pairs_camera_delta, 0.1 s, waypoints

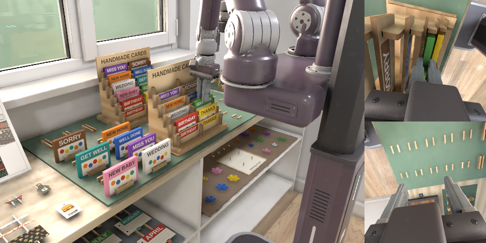R 174 -293 1293, -1 91 41, -76 -28 58, 70. L 74 -89 1128, -4 92 39, 76 28 -58, 11. Base. Camera 1289, 1 -91 -42

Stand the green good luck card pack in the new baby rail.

R: position x=+0 y=+0 z=+0 rotation rx=+0.2 ry=+0.4 rz=+0.1 | L: position x=+0 y=-1 z=+0 rotation rx=-0.1 ry=+0.1 rz=-0.5 grip=+15 | base forward=+1 left=-1 turn_left=+0.0
